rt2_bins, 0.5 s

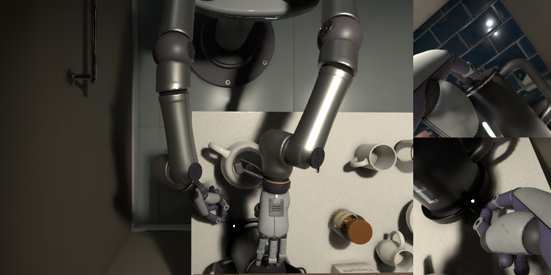R 745 -71 27, -6 85 -53, 93 -15 -34, 0, tips 36 86 104, 29 124 133, 5 28 84, -11 24 77. L 809 -8 187, 65 -1 -76, -76 1 -65, 106, tips 17 12 136, 29 -116 137, 5 -118 137, -18 -116 134. Camera 554 -173 984, 1 3 -100, -2 100 3

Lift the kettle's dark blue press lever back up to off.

0 128 128 132 128 128 128 255 128 128 128 128 128 128 128 128 128 128 128 128 128 128 128 128 128 128 0 128 128 128 128 129 128 128 130 129 128 128 128
